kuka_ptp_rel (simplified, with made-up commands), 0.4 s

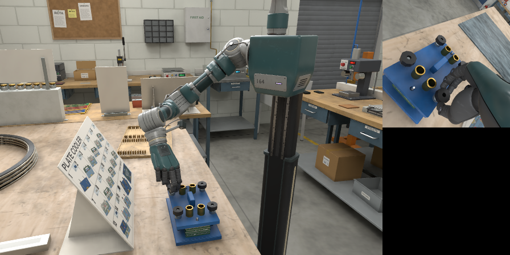R joints 40 33 -46 88 72 -67 -41, 547 -59 88, 1 1 -100, 29 96 1, 23, tips 15 30 124, 23 69 125, 6 66 125, -10 40 64, -21 40 58. Torso joints 874. Base. Camera 1042 529 545, -67 -67 -32, -71 71 0

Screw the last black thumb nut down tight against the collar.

PTP_REL {A1 -11.63, A2 -5.32, A3 6.87, A4 13.91, A5 -40.89, A6 -5.26, A7 53.03}
GRIP(5.9)
SET_thumb({thumb_x 1.2, thumb_y 6.2, thumb_z -2.3})
SET_index({index_x 0.1, index_y -4.7, index_z -1.3})
SET_middle({middle_x -0.2, middle_y -4.9, middle_z -1.9})
SET_ring({ring_x 0.0, ring_y 0.1, ring_z -2.1})
SET_little({little_x -0.4, little_y 0.0, little_z -2.6})
